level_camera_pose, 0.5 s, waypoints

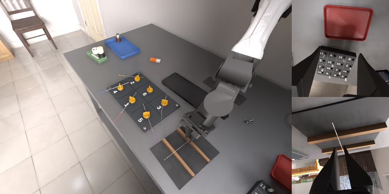R 146 453 208, -47 81 -34, 58 0 -81, 15. L 432 357 77, -4 100 1, 59 4 -81, 75. Camera 496, -1 75 66, 100 1 0
R536613302453581466558500419015 L608589269496600501559504419075

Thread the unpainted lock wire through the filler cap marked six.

R535616301451581466557499418015
